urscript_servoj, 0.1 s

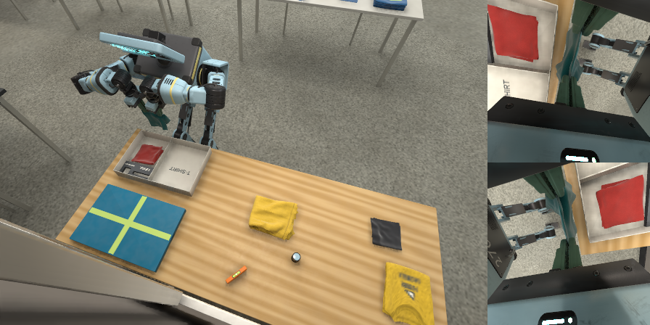R joints 131 24 -70 114 112 -99 5, 380 -39 199, -9 15 -98, 100 1 -9, 4. L joints 150 29 -91 115 122 -83 -3, 379 51 197, -9 -14 -99, -100 -1 10, 2. Torso joints 314. Base. Camera 1094 796 1136, -50 -19 -84, -33 94 -2
servoj([2.2876, 0.4139, -1.2188, 1.9864, 1.9462, -1.7294, 0.0883]) # right
rq_move(247) # right
servoj([2.6157, 0.5002, -1.5841, 2.0112, 2.1335, -1.4518, -0.0505]) # left
rq_move(250) # left
set_torso([0.314])
set_base([0.000, 0.000, 0.0000])

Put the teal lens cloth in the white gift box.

servoj([2.2331, 0.4252, -1.2370, 2.0224, 1.9423, -1.7036, 0.1049]) # right
rq_move(254) # right
servoj([2.5700, 0.5099, -1.6063, 2.0480, 2.1294, -1.4218, -0.0466]) # left
rq_move(253) # left
